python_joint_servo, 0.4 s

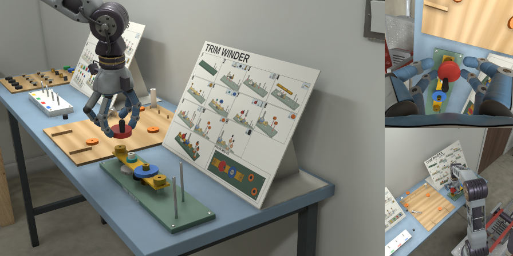R joints 121 21 104 7 58 -50, 72 -448 927, 11 0 -99, 26 -97 3, 50, tips 18 -33 132, 18 33 132, -18 31 148, -18 -31 148. Torso joints 300. Base. Camera -1006 -37 1335, 81 -47 -35, -51 -86 -4
arm.servo_j([2.111, 0.373, 1.814, 0.114, 1.012, -0.866])
arm.gripper.move(0.050)
arm.move_thumb(0.018, -0.033, 0.132)
arm.move_index(0.018, 0.033, 0.132)
arm.move_middle(-0.018, 0.031, 0.148)
arm.move_ring(-0.018, -0.031, 0.148)
torso.move(0.300)
base.move(0.000, 0.000, 0.000)

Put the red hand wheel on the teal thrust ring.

arm.servo_j([2.177, 0.405, 1.729, 0.019, 1.013, -1.113])
arm.move_index(0.018, 0.034, 0.132)
arm.move_middle(-0.018, 0.021, 0.147)
arm.move_ring(-0.018, -0.021, 0.146)
